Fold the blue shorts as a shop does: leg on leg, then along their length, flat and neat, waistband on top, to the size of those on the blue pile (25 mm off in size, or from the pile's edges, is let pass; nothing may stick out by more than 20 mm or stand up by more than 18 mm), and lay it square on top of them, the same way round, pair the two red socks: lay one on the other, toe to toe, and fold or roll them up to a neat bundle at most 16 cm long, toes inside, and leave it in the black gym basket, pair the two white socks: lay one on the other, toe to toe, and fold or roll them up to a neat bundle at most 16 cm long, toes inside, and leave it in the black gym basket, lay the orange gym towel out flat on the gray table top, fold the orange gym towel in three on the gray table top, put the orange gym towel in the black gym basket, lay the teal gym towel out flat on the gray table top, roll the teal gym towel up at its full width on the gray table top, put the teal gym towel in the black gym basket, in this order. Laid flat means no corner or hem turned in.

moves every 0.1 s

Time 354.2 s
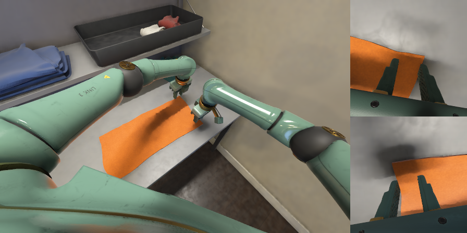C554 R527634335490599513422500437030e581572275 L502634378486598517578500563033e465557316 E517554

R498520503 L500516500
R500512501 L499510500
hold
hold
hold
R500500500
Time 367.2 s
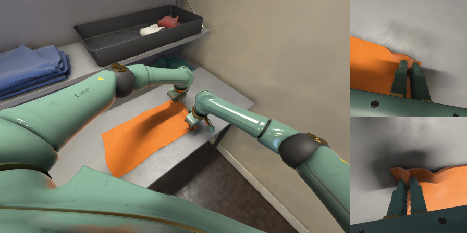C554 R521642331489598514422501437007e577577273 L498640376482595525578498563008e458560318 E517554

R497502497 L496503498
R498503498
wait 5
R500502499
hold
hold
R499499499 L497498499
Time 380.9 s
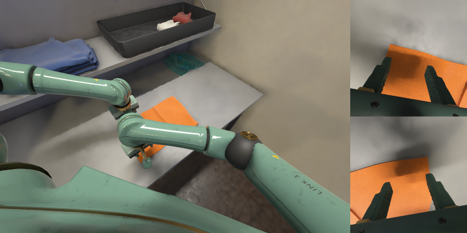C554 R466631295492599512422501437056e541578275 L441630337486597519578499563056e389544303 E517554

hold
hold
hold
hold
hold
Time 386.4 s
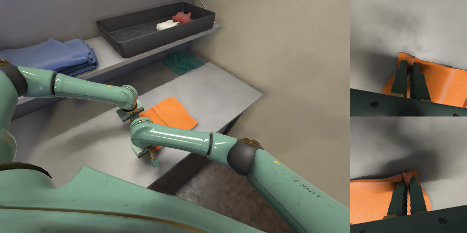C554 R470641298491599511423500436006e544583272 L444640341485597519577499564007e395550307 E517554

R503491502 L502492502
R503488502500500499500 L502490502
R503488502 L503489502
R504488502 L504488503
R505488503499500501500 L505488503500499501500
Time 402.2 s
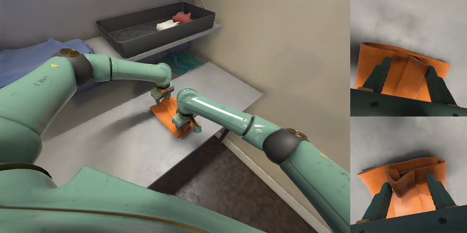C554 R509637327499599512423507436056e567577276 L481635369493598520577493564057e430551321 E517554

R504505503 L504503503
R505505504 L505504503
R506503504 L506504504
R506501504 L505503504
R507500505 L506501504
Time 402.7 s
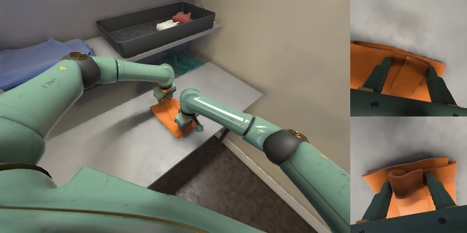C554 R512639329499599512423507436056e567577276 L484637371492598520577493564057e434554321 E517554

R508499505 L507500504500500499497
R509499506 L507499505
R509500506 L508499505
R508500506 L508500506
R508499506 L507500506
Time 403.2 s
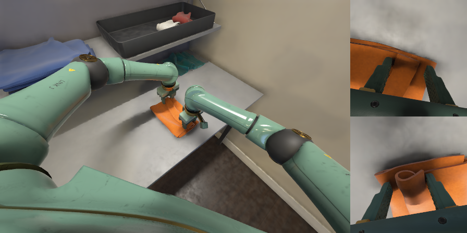C554 R517639332499599512423507436056e569576276 L488637374493598520577492564054e439555321 E517554

R509499506 L507500506
R509500506 L508499505
R509500506 L508499505
R509499506 L508499506
R509500506 L507499506501500500503
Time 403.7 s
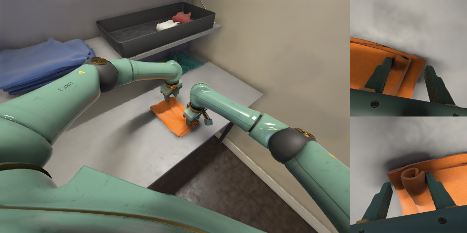C554 R522639336499599512423507436056e570576276 L493637377493598520577492564055e446557321 E517554

R508500505 L507499505
R508499505 L507500505
R508499506 L508500505
R508499505 L507499505
R507499505 L507499505
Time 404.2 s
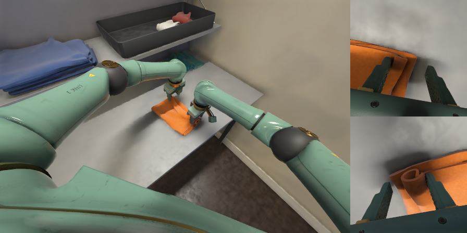C554 R526638339499599512423507436056e571575276 L496637380493598520577492564057e453558319 E517554

R507499505 L506499505
R506499504 L506499504
R506500504 L506499504
R506500504 L505499504
R505499504 L505500504
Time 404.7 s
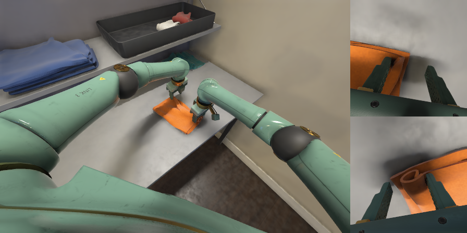C554 R530639342499599512423507436056e571574276 L500637383493598520577492564057e461560317 E517554

R505499503 L505500503
R504499502 L504499502
R504499502 L503499502
hold
hold
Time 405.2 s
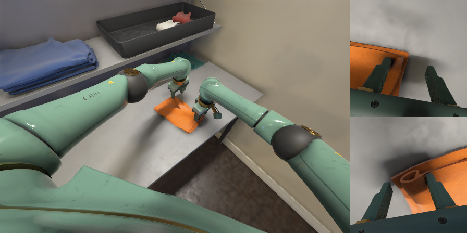C554 R532638343499599512423507436056e572574277 L501637384493598520577492564057e468561314 E517554

L500499500
hold
L500498500
L500491500
L499483499
L497480498
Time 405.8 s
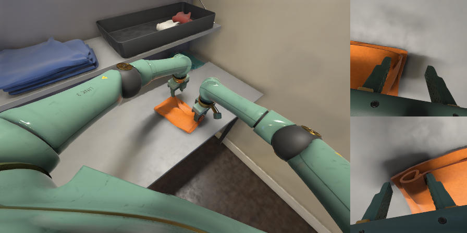C554 R532638343499599512423507436056e572574276 L501632384493598521577492563057e464558317 E517554

L497481497
L498488495500497499500
L498493494500493497500e484490506
L496496492501490496500
L495496491501489495503
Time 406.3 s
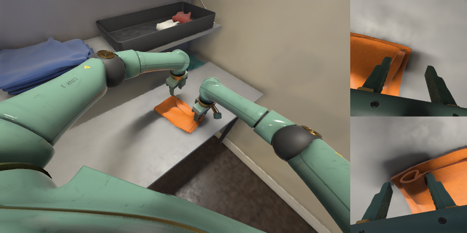C555 R532638343499599512423507436056e572574276 L499627381495597522569487572057e453552321 E517554

L495497488501489494500
L494497486501488495503
L493497483501487495500
L492497481502487494500
L491498480502486494500
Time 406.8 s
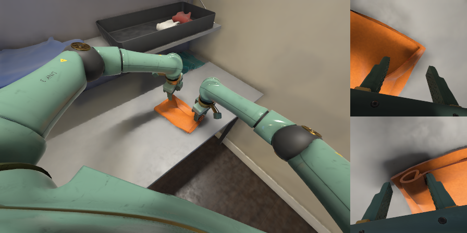C554 R532638343499599512423507436056e572574276 L496625372500597525548478585061e439548322 E517554

L491499479501486494503
L492498478501486493500
L493498479501485493500e480492498
L494499481501485494500
L495499483501485494504
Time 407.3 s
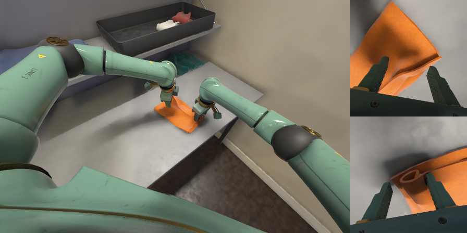C554 R532638343499599512423507436056e572574277 L492625361505596529519470594068e427545322 E517554

R500500500 L497499486500485492500
L498499487499486491500
L499500487498486491500
L500500487497485491500
L500501486497486491500
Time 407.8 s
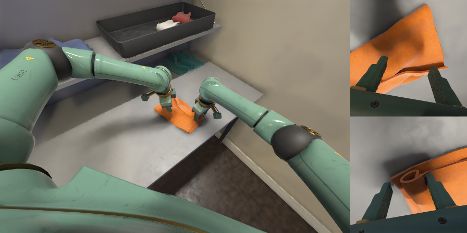C554 R532638343499599512423507436056e572574277 L491625354513595529486473595068e420546320 E517554

L500501486498486492503
L501501487498486492500
L502501488498487491500
L503501489498487491500
L502501490497487491500
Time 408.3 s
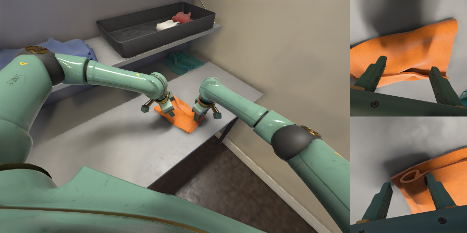C554 R532638343499599512423507436056e572574277 L492626348521593530458481589071e415548318 E517554

L503501490498488492500
L504502490498488492504
L504502492498488492500
L504503493498489493500
L505503494498490494500e500504499
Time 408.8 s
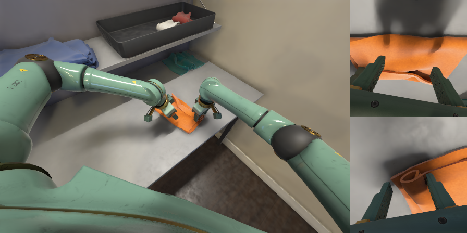C554 R532638343499599512423507436056e572574277 L494628343528591532437492577075e412552316 E517554

L506502494499490494500e499505499
L505502495499490494500e500506499
L505503496499491494500
L506506499499495496500
L508510501
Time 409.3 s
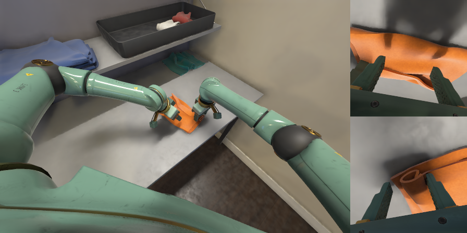C554 R532638343499599512423507436056e572574277 L497630342531589534426500567075e412555316 E517554

L509513503
L508514504
L505509503
hold
hold
hold
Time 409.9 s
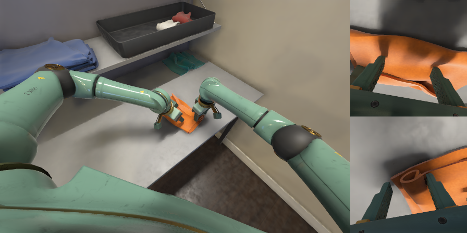C554 R532638343499599512423507436056e572574277 L500635343531589534426500567075e416559316 E517554

L500501499
L500504499
L500505500
L500506500
L500505499
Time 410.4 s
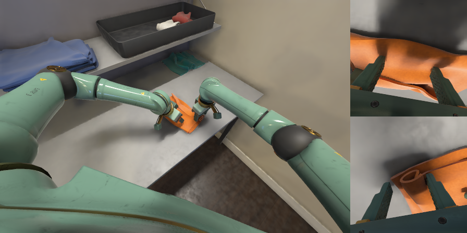C554 R532638343499599512423507436056e572574277 L500637343531589534426500568075e417560316 E517554

L500503499
L500502500
L500502500
hold
hold
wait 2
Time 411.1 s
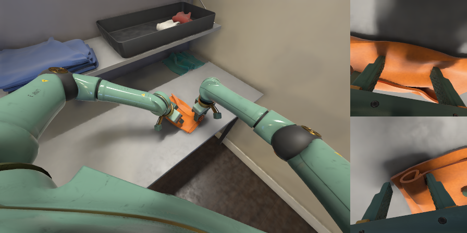C554 R532638343499599512423507436056e572574277 L500638343531589534426500568075e417561316 E517554

R501499501 L500501499
R502499503500499500500
R502500504500498500500 L500501500
R502500504500498500500 L500502500
R503500505500498500500
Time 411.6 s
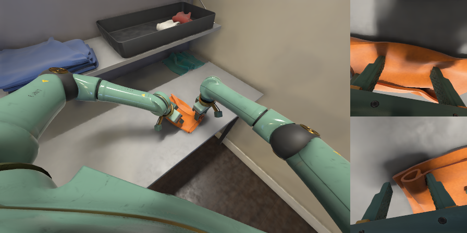C554 R533638345499599512425507434056e571573277 L500639343531589534426500568075e417561316 E517554

R504500506500498499500
R503500506500497499500
R503499506500497500500
R504499506500497500500
R505500507501497500500
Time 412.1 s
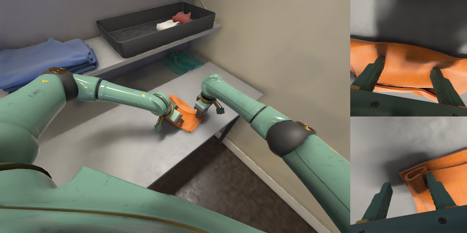C554 R535638348499599512429507430056e568572279 L500639343531589535426500567075e417561316 E517554

R504500507501498500500
R504500507500498499500
R505500507
R505500506
R505500506
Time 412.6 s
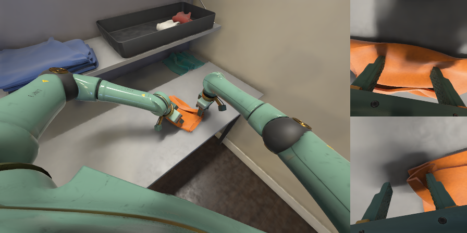C554 R537638352499599512430508429056e564570280 L500639343531589535426500567075e417561316 E517554

R505500506
R504500506
R504500505
R504500504
R504500504
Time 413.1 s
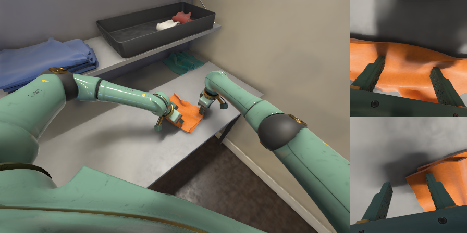C554 R540638355499599512430508429056e561568281 L500639343531589535426500567075e417561316 E517554

R503499504
R502499503
R502500501
hold
hold
hold
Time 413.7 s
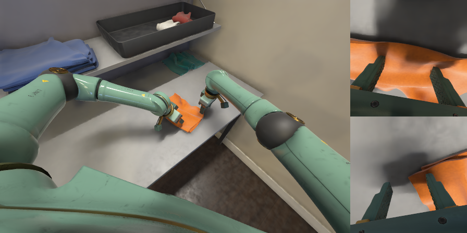C554 R541638356499599512430508429056e559567282 L500639343531589534426500567075e417561316 E517554

R500498500 L499493499
R500495500 L498485498
R500493500 L498484498500501501500
R500493499 L499486499500503502500
R500493499 L498489500501506504500
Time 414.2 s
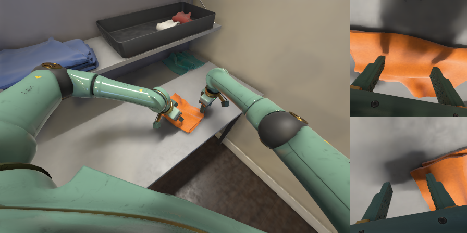C554 R541636356500599512430508429056e561566282 L499633343531589534428499569075e416558316 E517554

R500493500 L498490502501509506500
R500493500 L497491503501510507500
R499493500 L496491504502511507500
R500493499 L496492504502511507500
R500493499500500501500 L496493506501512508497
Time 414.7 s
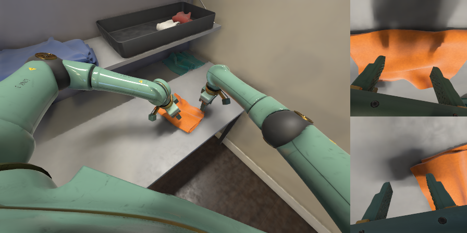C554 R541632356500599512430508429056e563566282 L498628344525592531443488581075e416552318 E517554

R499493499 L495493507501513509497
R499493498 L495494507501513509500
R498493497499499501500 L494494509502513509500
R498493497499499501503 L494495509502514509500
R498493497 L494495510502514509500
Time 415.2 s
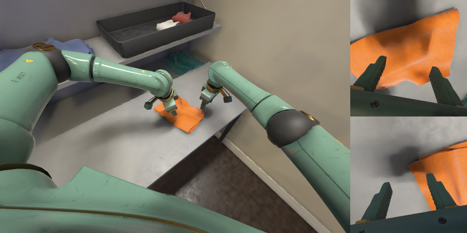C554 R540629355498599511431507428059e565565282 L495625349517594528469478592072e419547320 E517554

R497493496 L494496510502514510500
R496493494499500501500 L495496510501514510500e509491503
R496493494499499501500 L495496510501514509497e508492503
R496494494 L496496509500514508500e507494502
R495494493 L496497508498515508500
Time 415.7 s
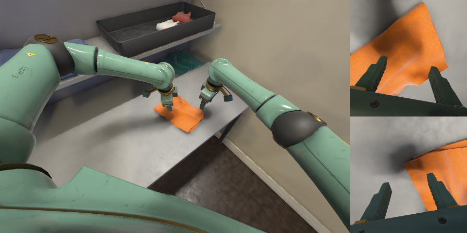C555 R538625353497599511431506428059e569565281 L492623355508596526499474597069e423543321 E517554

R494494492499500501500 L496497509498515508500
R494495492499499501503 L497497510498515507500
R494495493 L498497510498514507500
R493495492 L497498510498514507497
R493496491499500501500 L498498510498513507500
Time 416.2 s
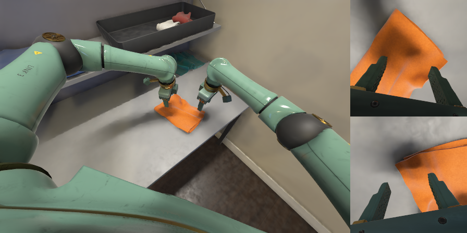C554 R534623349496599510432504427062e572566280 L490622360500598521530480593066e428543322 E517554

R494496491 L498498510498512507500
R494496492500499501500 L499498509498512506500
R494497492 L498498509498512506500
R494497492499500501500 L498498509499511505500
R494497493 L499499508499510505500
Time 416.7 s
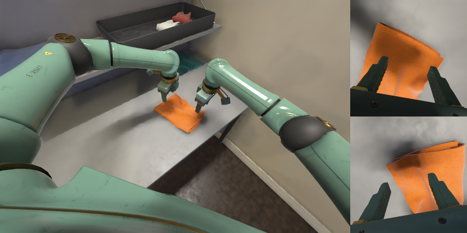C554 R531621344494599509432503426062e574567279 L489621366493598517552489584066e433544323 E517554

R494498493 L499499508499510505500
R495499493500499500503 L499499508499509504500
R496498494 L499499507499507504500
R496498495 L500499505499506503500
R497499496 L500499503499504502500
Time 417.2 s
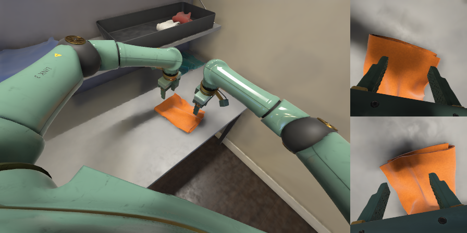C554 R528620341494599509433502426065e575568279 L489621370488598516566496575066e438545323 E517554

hold
hold
hold
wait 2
R499502501500500501493 L503501500500500500493
R499505502500500501484 L505503501500501499486
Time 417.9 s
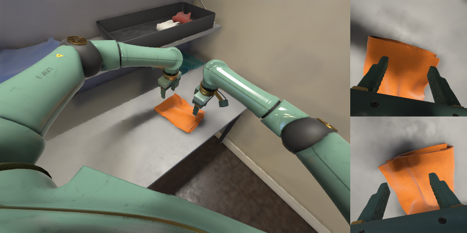C554 R528621341493599509433502426064e575568278 L489621371487598516567497574059e439545323 E517554

R499506502501500501500 L507505502
R499507502502500501489 L507506502500501499490
R499508502 L508507501500501499500
R499508502501500501488 L509507501500501498490
R499509502502500501500 L510507502
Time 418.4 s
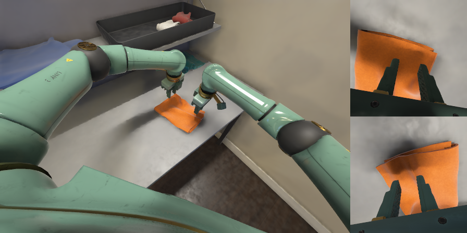C554 R527625342491599510433502426026e573570278 L494625372490598515568496573032e443548322 E517554

R500510501502500502489 L510508501499501498489
R500511501502500502500 L511509501499501498500
R500511501 L511510501500501498495
R501511501501500500500 L510510500500501498500
R503511500501500500496 L510509499
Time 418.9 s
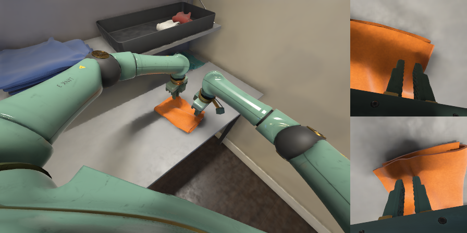C554 R527631343489599513433502426015e573574276 L499630372494599514569494572016e450553321 E517554

R504510499 L510509499
R504510499 L511509499
R502510499 L507510499
R500509499 L503510499
R500508500 L501509499
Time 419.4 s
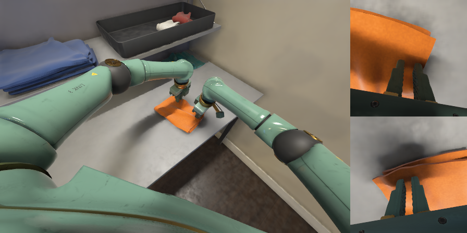C554 R529637343489598513433503426011e573576275 L504636372494599514569494572016e456557319 E517554

R500507500500500500503 L501509499
R500507499500500500503 L500508499
R499506499500500500496 L500507500500501500497
hold
R500501500 L500502499500500500500
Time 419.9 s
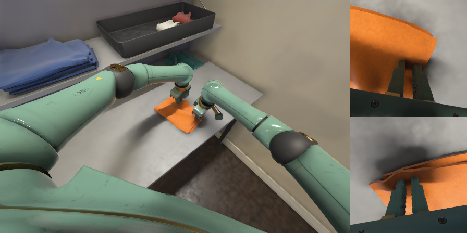C554 R529640343489598513433503426010e572577275 L504639372494599514570494571013e458560318 E517554

hold
hold
hold
L500498500
L499494500
L499491500
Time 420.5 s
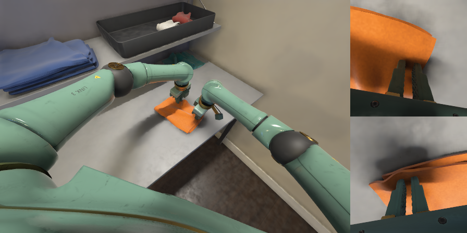C554 R529640343489599513433503426010e572577275 L504638372494599514570494571013e457559318 E517554

L498490501
L497490503499500500500e498492503
L496492504e499492503
L494493506e497495502
L491494509e497498500
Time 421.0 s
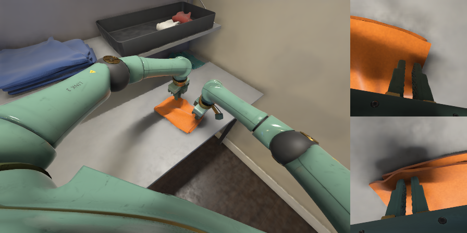C554 R529640343489599513433503426010e572577275 L501633374494599513570495572013e455555320 E517554

L489496510
L489499510
L489503510
L490505509
L493506507
